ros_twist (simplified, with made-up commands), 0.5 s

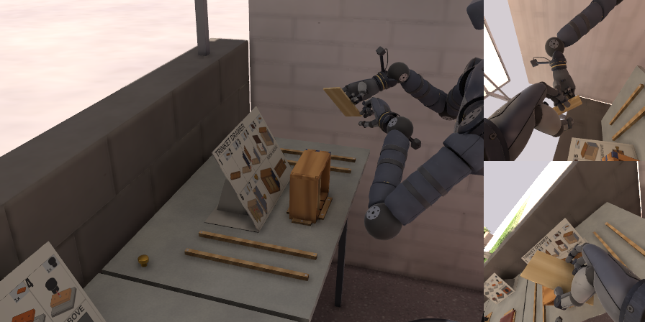R 485 -165 335, 32 90 -29, 87 -40 -29, 37, tips 15 11 114, 16 82 115, 6 45 63, -10 43 57, -22 41 51. L 407 -105 304, 75 -42 -50, 9 82 -56, 21, tips 15 -29 124, 24 -65 126, 6 -65 125, -10 -40 66, -22 -39 59. Base. Camera 199 1505 946, 33 -83 -45, -93 -36 -3

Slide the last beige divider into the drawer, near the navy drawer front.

right_twist: {linear: {x: 0.036, y: 0.060, z: -0.121}, angular: {x: 0.13, y: 0.09, z: 0.36}}
right_gripper: {position: 0.022}
right_thumb: {thumb_x: 0.000, thumb_y: 0.000, thumb_z: 0.000}
right_index: {index_x: 0.000, index_y: 0.000, index_z: 0.000}
right_middle: {middle_x: 0.000, middle_y: 0.000, middle_z: 0.000}
right_ring: {ring_x: 0.000, ring_y: 0.000, ring_z: 0.000}
right_little: {little_x: 0.000, little_y: 0.000, little_z: 0.000}
left_twist: {linear: {x: 0.041, y: 0.006, z: 0.006}, angular: {x: 0.03, y: 0.00, z: 0.09}}
left_gripper: {position: 0.030}
left_thumb: {thumb_x: 0.000, thumb_y: 0.010, thumb_z: 0.000}
left_index: {index_x: 0.000, index_y: -0.006, index_z: 0.000}
left_middle: {middle_x: 0.000, middle_y: -0.008, middle_z: 0.000}
left_ring: {ring_x: 0.000, ring_y: 0.000, ring_z: 0.000}
left_little: {little_x: 0.000, little_y: 0.000, little_z: 0.000}
cmd_vel: {linear: {x: 0.000, y: 0.000}, angular: {z: 0.000}}
